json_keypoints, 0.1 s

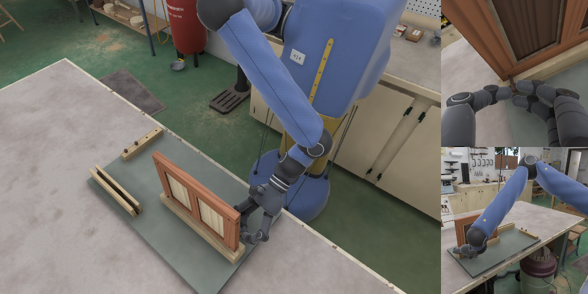R 818 170 65, 80 -9 -59, -37 -85 -37, 1, tips 0 -15 159, 15 11 160, -15 6 159. Base. Camera 1107 356 890, -48 -42 -77, -63 77 -3
{"arm": {"points": [722.1, 180.6, 135.7, 822.4, 178.7, 68.9, 814.5, 160.5, 61.0], "thumb": [0.0, -15.1, 158.7], "index": [15.2, 11.5, 160.5], "middle": [-15.2, 6.1, 158.8]}, "base": [0.0, 0.0, 0.000]}

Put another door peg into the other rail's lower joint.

{"arm": {"points": [724.2, 180.7, 134.9, 824.4, 178.6, 68.0, 816.9, 161.1, 60.5], "thumb": [0.0, -12.4, 157.4], "index": [15.2, 6.9, 157.8], "middle": [-15.2, 6.4, 159.0]}}
